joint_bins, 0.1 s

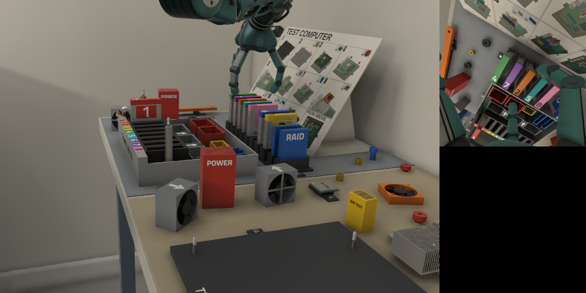R joints -38 43 56 43 -72 118, 478 431 137, -1 18 -98, 11 -98 -18, 138, tips 0 -116 131, 50 29 153, -51 29 153. Torso joints 741. Base. Camera 161 -608 331, 22 92 -32, 98 -22 3

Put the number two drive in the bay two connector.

128 129 118 131 133 122 238 128 128 128 128 128 128 128 128 128 128 128 128 128
